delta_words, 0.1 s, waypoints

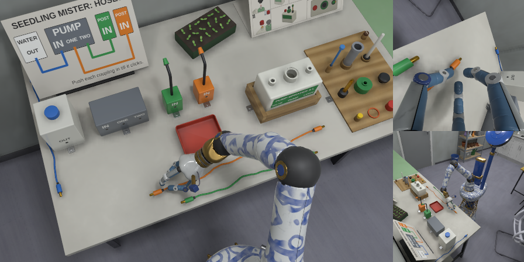R -73 1192 343, -71 64 -29, -63 -39 67, 22, tips 0 -19 146, 17 9 146, -17 10 146. Base. Camera 1242, 2 91 40, 100 -2 0

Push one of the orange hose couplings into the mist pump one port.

R left 4 down 6 near 4t500500500i500500500m500500500 B500500500
